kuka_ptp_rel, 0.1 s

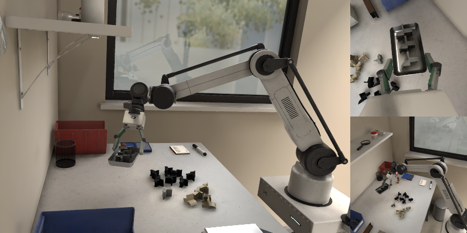R joints 19 37 114 40 88 92, 795 -99 143, 24 60 -77, 93 -37 0, 88. Torso joints 267. Camera 949 1014 583, -27 -93 -25, -96 26 8

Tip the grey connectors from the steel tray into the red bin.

PTP_REL {A1 1.32, A2 -0.23, A3 -0.57, A4 -0.20, A5 -1.62, A6 2.09}
GRIP(79.0)
